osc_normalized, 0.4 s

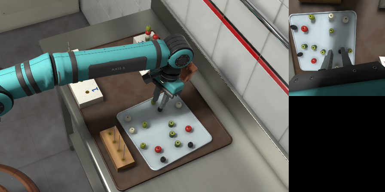R 715 -304 89, -21 1 -98, 0 100 1, 25. Camera 109 -810 1132, 44 42 -79, 74 -67 5

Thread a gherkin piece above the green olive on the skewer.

[0.022, -0.260, -0.169, 0.000, 0.000, 0.000, 0.55]
